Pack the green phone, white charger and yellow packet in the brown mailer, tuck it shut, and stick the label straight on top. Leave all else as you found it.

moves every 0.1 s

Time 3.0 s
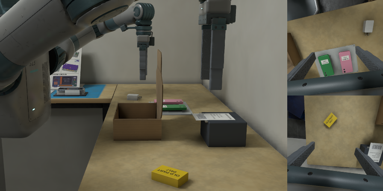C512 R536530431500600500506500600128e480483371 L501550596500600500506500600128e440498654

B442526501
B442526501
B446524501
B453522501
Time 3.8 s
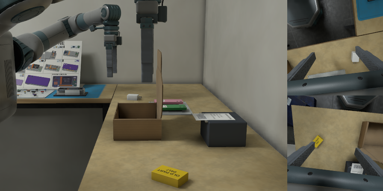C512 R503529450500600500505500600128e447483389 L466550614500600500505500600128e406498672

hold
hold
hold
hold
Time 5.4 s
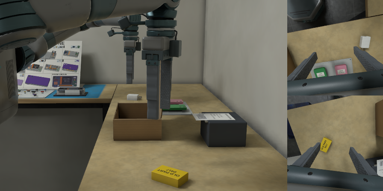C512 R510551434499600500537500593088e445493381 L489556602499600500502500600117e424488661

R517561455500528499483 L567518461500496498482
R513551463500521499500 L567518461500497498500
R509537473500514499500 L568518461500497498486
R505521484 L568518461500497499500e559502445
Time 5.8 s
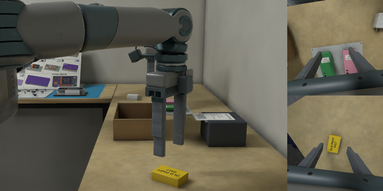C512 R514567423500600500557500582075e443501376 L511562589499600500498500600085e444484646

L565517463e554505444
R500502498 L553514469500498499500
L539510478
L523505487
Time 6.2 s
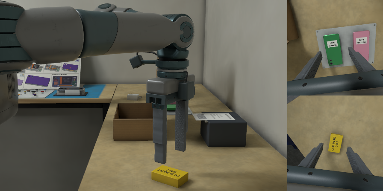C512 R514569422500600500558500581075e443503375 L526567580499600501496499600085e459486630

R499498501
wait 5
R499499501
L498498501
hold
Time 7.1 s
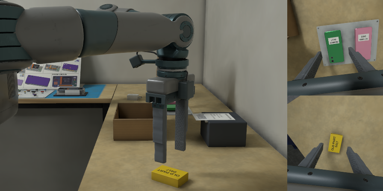C512 R514568422500600500558500581075e443503375 L529568578500600500496500600085e460486627

hold
hold
R499507501500501500500 L499507500
R499515501 L498515499
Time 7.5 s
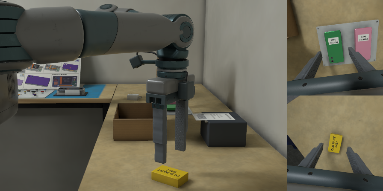C512 R514569422500600500558500581075e443503375 L529568579500600500496500600085e460486628

R499525500500502500500 L498526499
R499529500500502500500 L498531499
R499527500 L498528500e506512499
R499521500 L498522500
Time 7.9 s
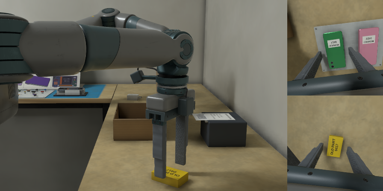C512 R514578422500600500560500580075e443507375 L529577578499600500496500600085e462491628

R498512500
L499505500
L499501500
R499500500
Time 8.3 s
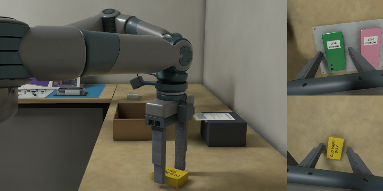C512 R514580422500600500560500580075e443508374 L529580578500600500496500600085e462491628

R499500500500500500468 L499499500500500500468
L499499500
R499499500
hold
R499499500500500500497
L499499500500500499492
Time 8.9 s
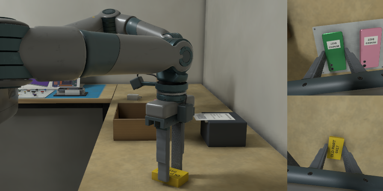C512 R514581422500600500560500580044e443508374 L529580578500600500496500600059e462492628

hold
hold
hold
R499495501 L499496500
R498490502500499500500 L497490500
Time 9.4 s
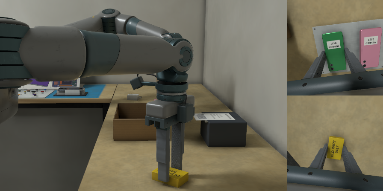C512 R514581422500600500560500580044e443508374 L529580578500600500496500600059e462491628

R494478509500495500500 L489477500
R489468518500489500500 L479464499
R480461532500480500500e503480508 L465456498e480476513
R473460544500473500500 L453455496e474474517
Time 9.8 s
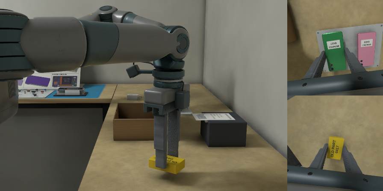C512 R512573426500600500552500585044e443505375 L524571578501600500496500600059e458487631

R467465554500468500500 L442459492500501501500e472475518
R464471559500467500500 L436465488e472478518
R463475561500468500500 L434472480e476480513
R464479560500471501500 L435478472500501501500e483481505
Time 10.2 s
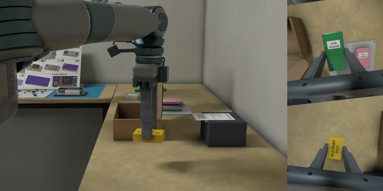C512 R501562444501600500520500598044e446498380 L505559575501600500497500600059e448479638

R470483548500479501500 L443486458e496481491
R478488535500487501500 L453493445500501501500e509480475
R487493519 L469500433e523481458
R494497508501497500500 L484504427500502501500e532485446
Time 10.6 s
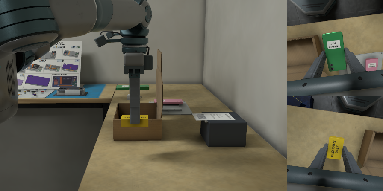C512 R494558457500600499501501600044e450494385 L490556563501600501498499600059e449472632

R497498502501499500500 L499506425e537490438
L508506425e537494435
L516506426499501500500e536499432
L519506427e532502432
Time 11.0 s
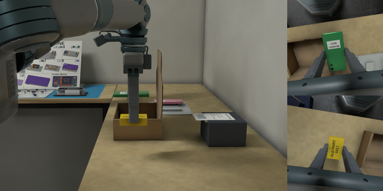C512 R493558458500600500499500600044e450494386 L490558536500600501499499600059e460469612

L517505440e525504443
L513503456
L507501475
hold
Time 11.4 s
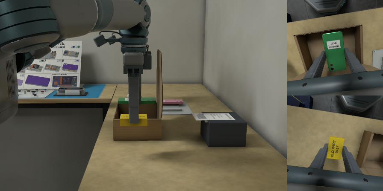C512 R493558458500600500500500600044e450494385 L495560520500600501499499600059e466469596

hold
hold
hold
L499503501
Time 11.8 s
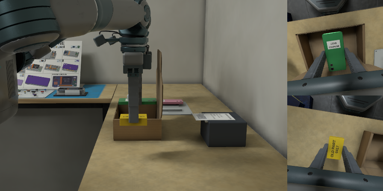C512 R493558458500600500500500600044e450494385 L495560519500600500499500600059e466470596

L499510501
L499520501
L499529501
L499536501
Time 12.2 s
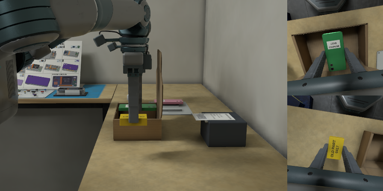C512 R493558458500600500500500600044e450494385 L495567519500600501499499600059e468472595

L499539501e512520495
L499538501e511519495
L499533501e509516496
L499524500e508514496
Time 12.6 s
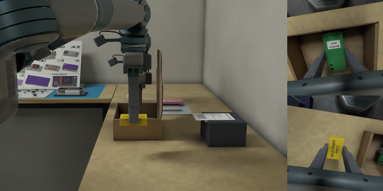C512 R493558458500600500500500600044e450494385 L495579519500600500499500600059e471478594

R499499501 L499515500e505509497
L499507500
L499503500500500500510
L499501501500500500508
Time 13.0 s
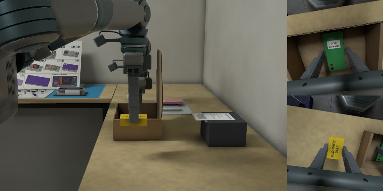C512 R493558458500600500500500600044e450494385 L495582519500600500499500600068e472480593

L499500501
hold
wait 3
L499492500
L499484500
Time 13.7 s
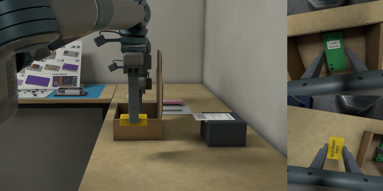C512 R493558458500600500500500600044e450494386 L495582519500600500499500600067e472480593

L499470500
R498499502 L498459502
R497499509 L496451509e485478512
R495499521 L492450518500501500500e481477521
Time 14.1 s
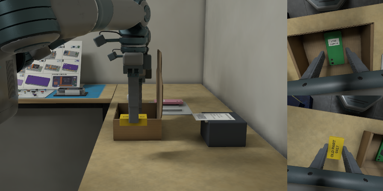C512 R493558459500600500500500600044e450494386 L495571519500600500499500600067e469475595

R494497541 L487457534500502500500e477480535
R493496560 L481468549500503500500e475487548
R497493574 L478481564500503500500e471495561
R502493581 L477491573500504500500e468503569
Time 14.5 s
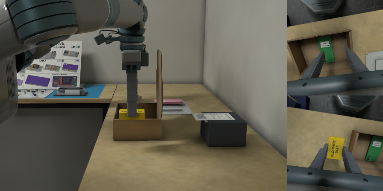C512 R492557474500600500500500600044e457491397 L491559532501600500502500600067e461469609

R509497579 L478498577500504501500e466511570
R514503572 L481502577500505501500e464517569
R514514555 L485504578500505501500e461521567
R511524537 L489505579501505500500
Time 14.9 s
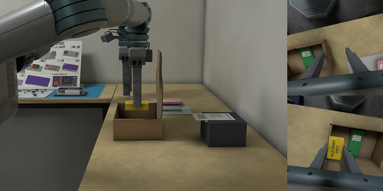C512 R496558498500600499500501600044e467490418 L485559557500600499507501600067e449473632

R506531519 L493505579501505500500
R502535507 L496505578501505500500
R500537501 L500505578501505500500e458532549
R499537499 L503506580501505500500
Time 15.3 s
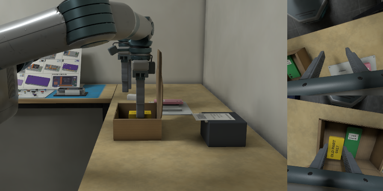C512 R498568503500600500500500600044e470496423 L484561582500600499513501599067e435483652

R499533499 L506506579501505500500e462539540
R499527499 L507506579501504500500e465541535
R499519499 L508506579501504500500e467537529
R499511499 L508507581502504500500e468531524
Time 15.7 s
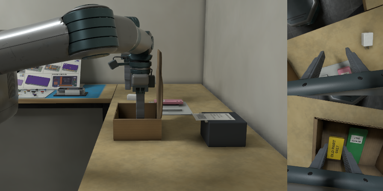C512 R498577503500600500500500600044e471501422 L486563604500600499517501598067e422495665

R499505499 L506507578502504500500e471526519
R499502499500500500507 L504507573e475522515
R499500499 L502505559
L501503544
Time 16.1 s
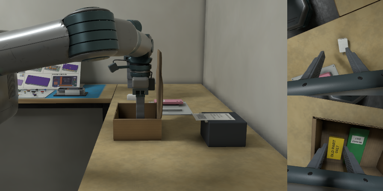C512 R498580503500600500500500600051e472502422 L488566631500600499521501598067e413504671

L501501526
hold
hold
hold
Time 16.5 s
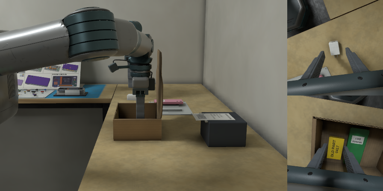C512 R498580503500600500500500600051e472502422 L489567638500600500521500598067e411506672

L500498499500500500500
hold
hold
L499499499
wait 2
R499499498 L499499498
hold
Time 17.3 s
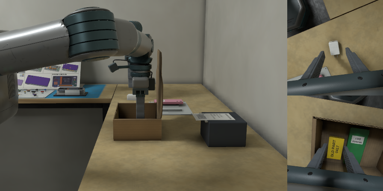C512 R498580503500600500500500600051e472502422 L489567638500600500521500598067e411505672

hold
hold
hold
R498494499 L498508498
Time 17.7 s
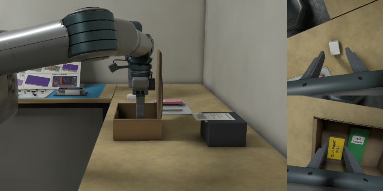C512 R498580502500600500500500600051e471502422 L489567637500600500521500598067e411505672

R498486499 L497517498500499500500
R499473499 L497526498
R499461499500501500500e495477502 L497529498500498500500
R496449495500507500500e491469497 L498526498e502512501
